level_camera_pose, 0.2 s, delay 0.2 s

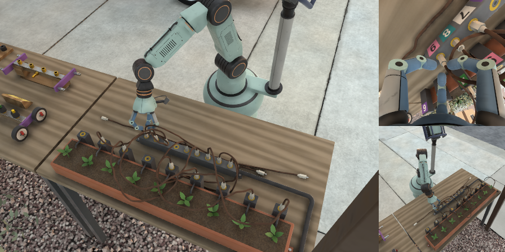R -212 976 805, -5 93 -36, -15 -37 -92, 22, tips 0 -19 132, 17 10 133, -16 9 133. Base. Camera 1908, -3 77 64, 100 3 0
R447744451495593464485463408022t500500500i500500500m500500500 B500500500

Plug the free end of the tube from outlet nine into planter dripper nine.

R448736455494594465483465408022
